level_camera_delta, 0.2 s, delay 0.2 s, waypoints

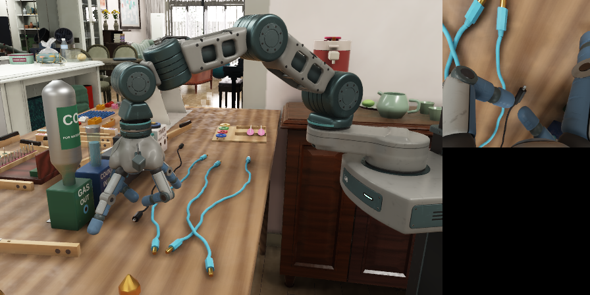R -164 353 717, 0 100 1, -86 0 52, 14, tips 0 -17 127, 121 0 141, 0 17 127, -121 0 140. Base. Camera 380, 0 29 96, 100 0 0

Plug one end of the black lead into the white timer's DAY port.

R494514512500459499510t500495500i503500498m500505500r498500498
